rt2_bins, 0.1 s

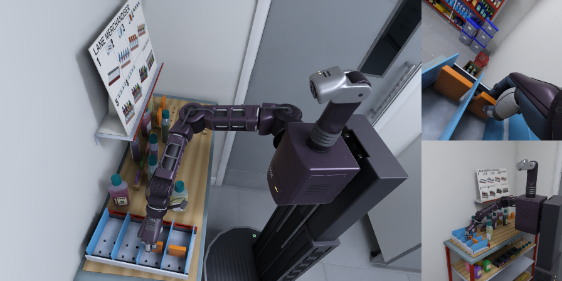R 496 100 85, 2 8 -100, 33 94 9, 7, tips 12 26 104, 19 45 106, 5 47 105, -8 36 47, -18 35 43. Base. Camera 447 432 954, -15 -66 -73, -99 10 12

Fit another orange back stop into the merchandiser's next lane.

0 128 128 126 128 128 128 255 128 128 128 128 128 128 128 128 128 128 128 128 128 128 128 128 128 128
